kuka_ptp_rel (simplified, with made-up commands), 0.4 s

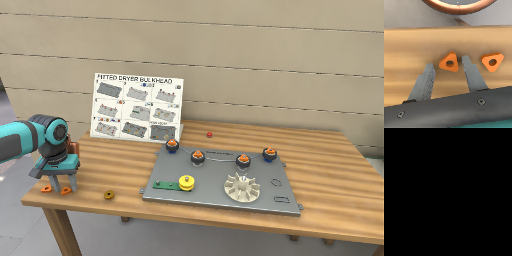R joints -12 -28 133 0 76 -20, 355 64 23, 0 0 -100, -53 85 0, 44. Camera 29 -547 595, 78 36 -50, 44 -90 4

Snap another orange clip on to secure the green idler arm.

PTP_REL {A1 0.06, A2 0.10, A3 0.30, A4 0.00, A5 -0.40, A6 -0.06}
